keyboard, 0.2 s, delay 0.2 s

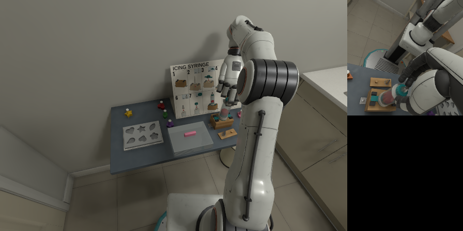R 270 519 551, -1 100 1, -15 1 -99, 34, tips 21 39 177, 34 94 179, 9 93 178, -14 57 92, -30 56 83. Base. Head 2 50. Camera 719, 0 76 65, 100 0 0

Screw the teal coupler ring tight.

> q22 x1
